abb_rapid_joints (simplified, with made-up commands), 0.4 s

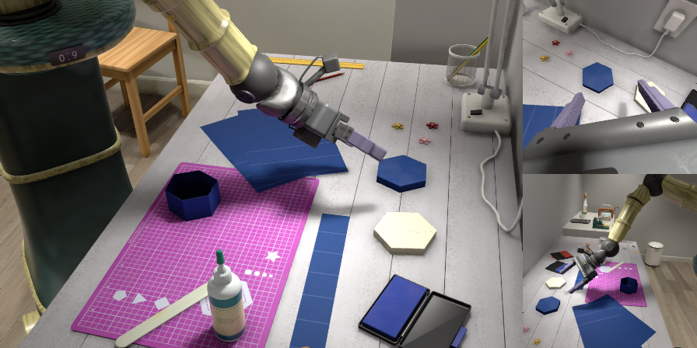R joints -8 70 34 102 -16 -24 120, 545 414 768, 35 70 -62, 93 -17 32, 96. Torso joints 643. Camera 1182 -91 1311, -72 36 -59, 48 88 -6
MoveAbsJ [-8.1,69.7,34.4,101.6,-16.4,-24.0,119.7], v10, fine, tool0;
g_MoveTo 96.0;
Set_torso [642.5];

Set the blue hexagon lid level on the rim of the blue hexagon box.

MoveAbsJ [-7.0,80.0,43.7,87.9,-16.7,-8.7,124.7], v150, fine, tool0;
